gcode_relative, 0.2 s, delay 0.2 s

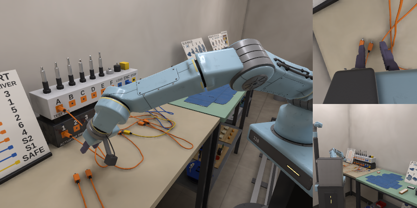R 827 3 957, 50 -29 -81, -70 -69 -18, 32. Base. Camera 733 525 1325, -20 -89 -41, -98 22 1

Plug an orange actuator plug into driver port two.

G91 G1 X-4.8 Y13.0 Z-7.8 A-1.8 B2.1 C0.0 S31.8
